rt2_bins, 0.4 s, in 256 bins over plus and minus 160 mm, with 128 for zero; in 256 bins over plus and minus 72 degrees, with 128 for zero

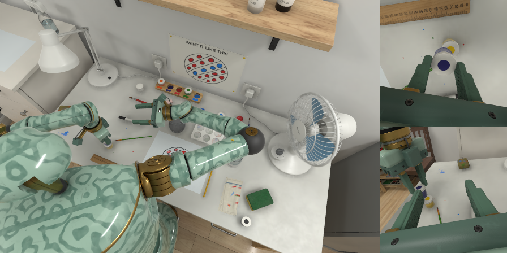R 439 -205 923, 34 92 -18, 94 -35 1, 64. L 406 -42 853, -1 1 -100, 87 50 0, 37. Base. Camera -60 -271 1700, 43 -15 -89, -31 -95 1

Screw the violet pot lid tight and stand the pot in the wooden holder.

0 128 128 128 128 128 128 106 128 128 128 128 128 128 193 128 120 120
